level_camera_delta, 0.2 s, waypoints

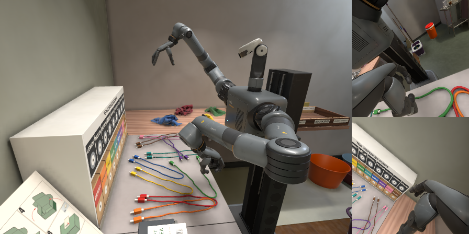R -77 64 1198, 0 100 1, -99 0 -12, 96, tips 17 -13 122, 29 106 123, 6 107 125, -18 107 121. L 159 499 689, 1 100 1, -92 1 -39, 12, tips 17 -26 108, 26 -67 109, 6 -44 75, -13 -40 67. Base. Camera 567, 0 33 94, 100 -1 0

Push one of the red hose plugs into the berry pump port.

R500500500500500500500t500500500i500500500m500500500r500500500 L500500500500500500514t500513512i502484513m500501500r500500500
